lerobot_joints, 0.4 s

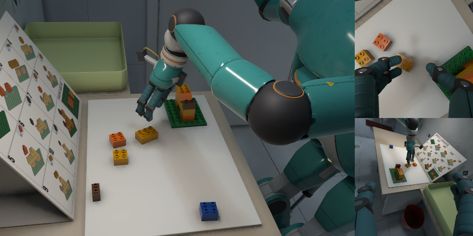R joints -5 60 87 121 -43 88 -145, 291 -392 303, 57 73 -38, 81 -40 42, 126, tips 0 -75 146, 12 74 147, -12 74 147. L joints 116 37 -71 96 -101 81 -49, 527 -69 85, 23 -20 -95, -69 -72 -2, 42, tips 0 30 146, 12 -29 147, -12 -29 146. Torso joints 357. Base. Camera 695 657 586, -25 -78 -58, -96 26 6
{"right_j1.pos": -4.7, "right_j2.pos": 60.1, "right_j3.pos": 86.9, "right_j4.pos": 120.6, "right_j5.pos": -43.3, "right_j6.pos": 88.3, "right_j7.pos": -144.7, "right_grip.pos": 100, "right_thumb_x.pos": 0.0, "right_thumb_y.pos": -74.9, "right_thumb_z.pos": 145.6, "right_index_x.pos": 11.5, "right_index_y.pos": 73.6, "right_index_z.pos": 146.7, "right_middle_x.pos": -11.5, "right_middle_y.pos": 73.6, "right_middle_z.pos": 146.7, "left_j1.pos": 116.2, "left_j2.pos": 37.1, "left_j3.pos": -70.6, "left_j4.pos": 96.3, "left_j5.pos": -100.6, "left_j6.pos": 81.0, "left_j7.pos": -48.9, "left_grip.pos": 33, "left_thumb_x.pos": 0.0, "left_thumb_y.pos": 30.0, "left_thumb_z.pos": 145.5, "left_index_x.pos": 11.5, "left_index_y.pos": -28.9, "left_index_z.pos": 146.6, "left_middle_x.pos": -11.5, "left_middle_y.pos": -28.7, "left_middle_z.pos": 146.5, "t1.pos": 356.7, "forward.pos": 0.0, "left.pos": 0.0, "turn_left.pos": 0.0}

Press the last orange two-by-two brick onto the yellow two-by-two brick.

{"right_j1.pos": -4.7, "right_j2.pos": 60.1, "right_j3.pos": 87.0, "right_j4.pos": 120.6, "right_j5.pos": -43.2, "right_j6.pos": 88.3, "right_j7.pos": -144.7, "right_grip.pos": 100, "right_thumb_x.pos": 0.0, "right_thumb_y.pos": -74.9, "right_thumb_z.pos": 145.6, "right_index_x.pos": 11.5, "right_index_y.pos": 73.6, "right_index_z.pos": 146.8, "right_middle_x.pos": -11.5, "right_middle_y.pos": 73.6, "right_middle_z.pos": 146.8, "left_j1.pos": 112.7, "left_j2.pos": 36.8, "left_j3.pos": -68.0, "left_j4.pos": 77.6, "left_j5.pos": -90.9, "left_j6.pos": 76.9, "left_j7.pos": -96.2, "left_grip.pos": 34, "left_thumb_x.pos": 0.0, "left_thumb_y.pos": 30.9, "left_thumb_z.pos": 145.5, "left_index_x.pos": 11.5, "left_index_y.pos": -29.0, "left_index_z.pos": 146.6, "left_middle_x.pos": -11.5, "left_middle_y.pos": -29.1, "left_middle_z.pos": 146.6, "t1.pos": 356.6, "forward.pos": 0.0, "left.pos": 0.0, "turn_left.pos": 0.0}
